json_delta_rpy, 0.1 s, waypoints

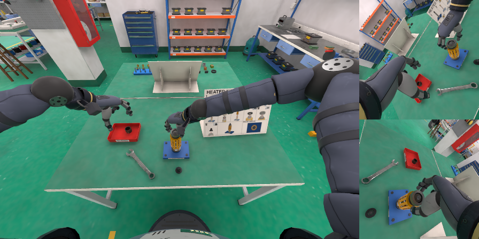R 494 21 186, 0 0 -100, 55 83 0, 54, tips 15 12 125, 23 81 126, 6 81 126, -10 40 66, -21 39 60. L 466 239 309, 0 0 -100, -87 49 0, 80, tips 15 1 125, 24 -94 126, 6 -94 125, -10 -41 67, -21 -39 60. Base. Head 0 48. Camera 129 0 685, 67 0 -74, 0 -100 0

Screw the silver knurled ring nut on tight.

{"right": {"position": {"x": 1.5, "y": 0.4, "z": 0.9}, "rotation": {"roll": 0.2, "pitch": 0.0, "yaw": 14.9}, "grip": 0.57, "thumb": {"thumb_x": 0.0, "thumb_y": 0.1, "thumb_z": 0.0}, "index": {"index_x": 0.0, "index_y": 0.4, "index_z": 0.0}, "middle": {"middle_x": 0.0, "middle_y": 0.7, "middle_z": 0.0}, "ring": {"ring_x": 0.0, "ring_y": -0.1, "ring_z": 0.0}, "little": {"little_x": 0.6, "little_y": 0.0, "little_z": -0.8}}, "left": {"position": {"x": 0.1, "y": 0.1, "z": 0.0}, "rotation": {"roll": -0.2, "pitch": -0.5, "yaw": 0.1}, "thumb": {"thumb_x": 0.1, "thumb_y": -0.1, "thumb_z": 0.0}, "index": {"index_x": 0.0, "index_y": -0.2, "index_z": 0.0}, "middle": {"middle_x": 0.0, "middle_y": -0.2, "middle_z": 0.0}, "ring": {"ring_x": 0.0, "ring_y": -0.1, "ring_z": 0.0}, "little": {"little_x": -0.2, "little_y": -0.4, "little_z": -0.4}}, "head": {"pan": -0.2, "tilt": -0.4}}
